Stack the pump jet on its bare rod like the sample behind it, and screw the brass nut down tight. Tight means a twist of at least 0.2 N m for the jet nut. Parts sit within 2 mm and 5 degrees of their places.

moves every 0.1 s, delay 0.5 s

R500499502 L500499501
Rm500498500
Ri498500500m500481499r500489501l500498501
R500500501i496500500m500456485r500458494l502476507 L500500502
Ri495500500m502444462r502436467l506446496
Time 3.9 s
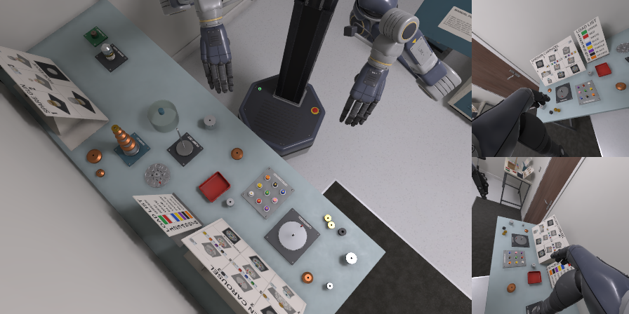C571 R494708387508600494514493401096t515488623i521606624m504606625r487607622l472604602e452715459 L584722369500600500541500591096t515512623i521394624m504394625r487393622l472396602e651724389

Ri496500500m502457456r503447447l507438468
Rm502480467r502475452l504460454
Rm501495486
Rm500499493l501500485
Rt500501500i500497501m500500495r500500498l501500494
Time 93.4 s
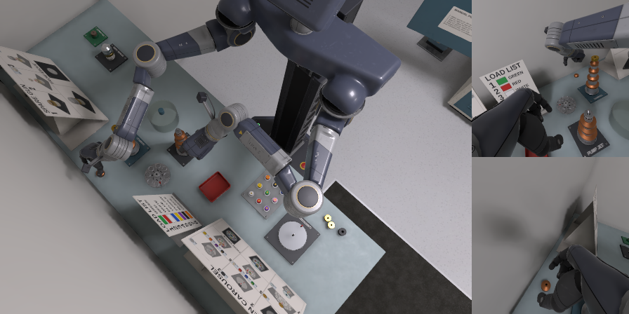C571 R374795342474591468424500565031t515514625i515578626m506543574r490541566l479539559e434740413 L468768351475594524570500571031t515486624i516422625m506456572r490459562l478460556e553728299

R495513507 L535485466499484500500r500501501e538494499
L536486466499483499500e536494501
L536486466500483499500e536497503
L535486467500483500500e538492506
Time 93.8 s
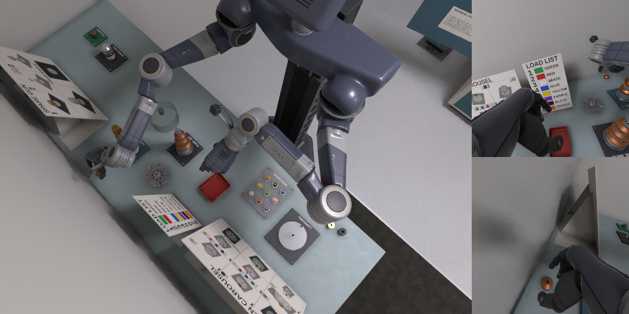C571 R370810345470591470429500570031t515515624i515579625m506543575r490541566l478539559e436747412 L483761336470594517549500587032t515486624i515421625m506457574r490459565l479461559e569725296

L534486467500483500500e537489509
L534486467500483499500e534493509
R501499501 L535486467500483500500e531497511
L534486468500484500500e530496512
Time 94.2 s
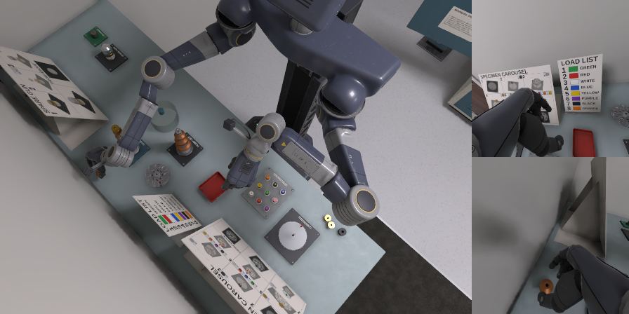C571 R368814347470591470429500570031t515515624i515579625m506543575r490541566l478539559e437749412 L499755320467594509526500597032t516486624i515421625m506457574r490460566l479461559e586723296

L531487470500485499500e526492512
L526489476499487499500e520491510
L515493487499493500500e510496506
Le503498502
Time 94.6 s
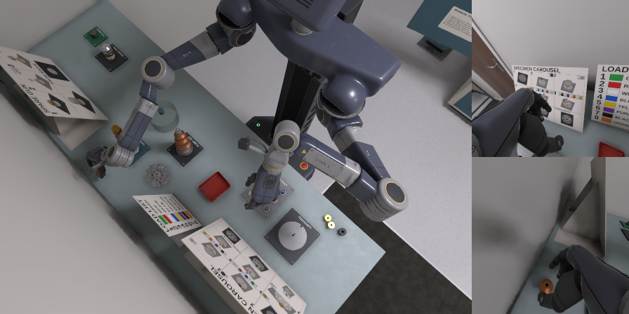C571 R368814347470591470429500570031t515515624i515579625m506543575r490541566l478539559e437749412 L514749304465594500500500600032t516486624i515421625m506457574r490460566l479461559e602720300

hold
hold
hold
hold
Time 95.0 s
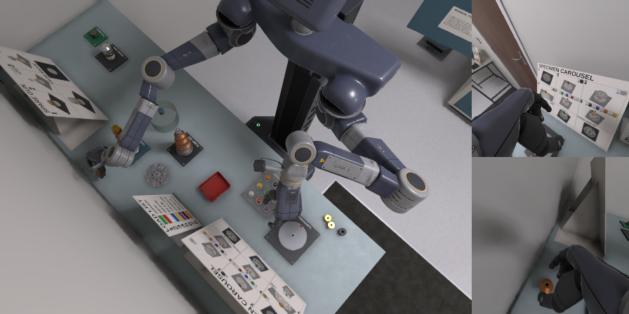C571 R369814347470591470429500570031t515515624i515579625m506543575r490541566l478539559e437749412 L527744292466594493479500598032t516486624i515421625m506457574r490460566l479461559e612718305

hold
L499499502
hold
L500500502
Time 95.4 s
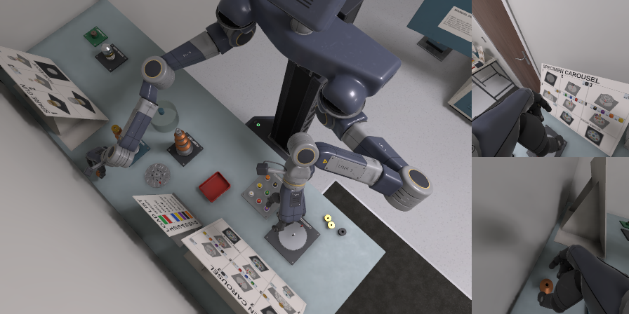C571 R368814347470591470429500570031t515515624i515579625m506543575r490541566l478539559e437749412 L527744291466594492479500598032t516486624i515421625m506457574r490460566l479461559e612717305

hold
hold
R502508503t500503500i500498500
R504517503t500509499i500492499m500500498r500500498l501500499
R503517503t500503500i500498500m500500499r500500499l501500500
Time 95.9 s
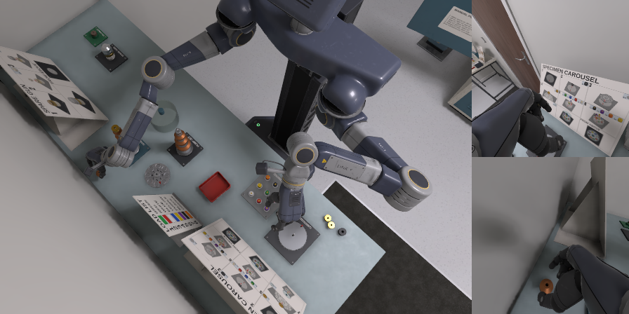C571 R368814347470591470429500570031t515515624i515579625m506543575r490541566l478539559e437749412 L526744292466594492479500598032t516486624i515421625m506457574r490460566l479461559e611717305

R501513502t501509499i501492499m500500498r500500498l500500499
R501507502t500497501i500502501m500500501r500500501l500500501
hold
Rt498495501
Rt498495500i499503500
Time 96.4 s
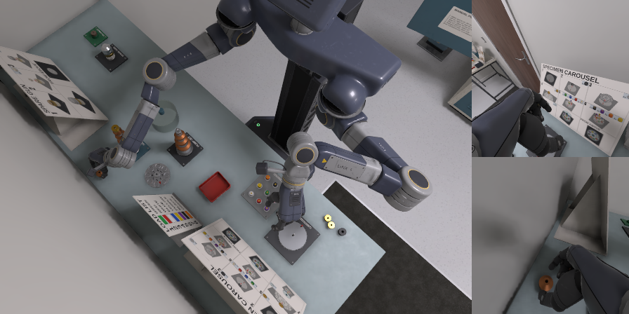C571 R369820348470591470429500570023t515521624i515574625m506544573r490541565l479539559e438752411 L526744292466594492479500598032t516486624i515421625m506457574r490460566l479461559e611717305

Rt498503500i499496500
R501500501t499505500i500495500
R501498500i500495500
Rt499506500i500494500
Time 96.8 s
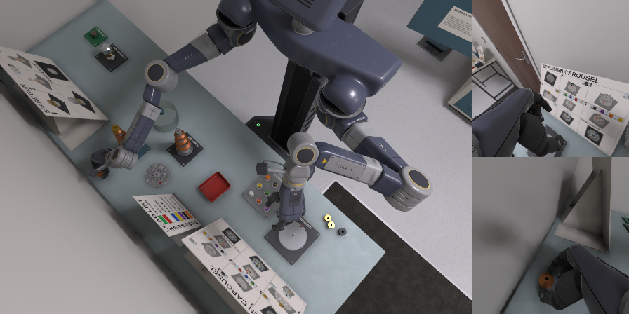C571 R369821348470590470429500570024t516520625i515574626m506543574r490541566l479539560e438753411 L527744292466594492479500598032t516486624i515421625m506457574r490460566l479461559e611717305

Rt500505500i500494500
Rt500505500i500494500
Rt500503499i500496499
Rt500510497i501490497m500500498r500500498l500500498
Rt501516495i502484495m500500497r500500497l501500497
